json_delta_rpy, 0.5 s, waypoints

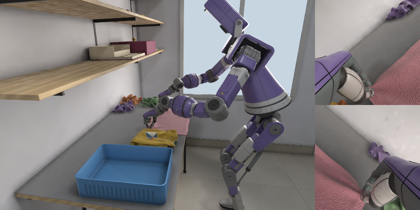R 584 -222 44, 16 3 -99, 97 18 16, 0, tips 16 40 123, 18 57 125, 7 45 63, -10 43 56. L 584 186 44, 16 -3 -99, -97 18 -16, 0, tips 16 -39 123, 16 -55 125, 7 -45 63, -10 -43 56. Base. Camera 272 1299 569, 21 -92 -32, -98 -21 -3

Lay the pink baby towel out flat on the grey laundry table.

{"right": {"position": {"x": 20.9, "y": -0.7, "z": -10.2}, "rotation": {"roll": -0.5, "pitch": 1.2, "yaw": -1.2}, "thumb": {"thumb_x": 0.7, "thumb_y": 14.6, "thumb_z": -6.2}, "index": {"index_x": 1.5, "index_y": -16.8, "index_z": -7.3}, "middle": {"middle_x": 0.0, "middle_y": 0.1, "middle_z": 0.0}, "ring": {"ring_x": 0.0, "ring_y": 0.1, "ring_z": 0.0}}, "left": {"position": {"x": 20.2, "y": 1.2, "z": -10.2}, "rotation": {"roll": 0.3, "pitch": 1.2, "yaw": 1.8}, "thumb": {"thumb_x": 0.7, "thumb_y": -16.8, "thumb_z": -6.9}, "index": {"index_x": 2.5, "index_y": 16.8, "index_z": -7.2}, "middle": {"middle_x": 0.0, "middle_y": -0.1, "middle_z": 0.0}, "ring": {"ring_x": 0.0, "ring_y": 0.0, "ring_z": -0.1}}, "base": {"forward": -0.1, "left": 0.0, "turn_left": 0.0}}
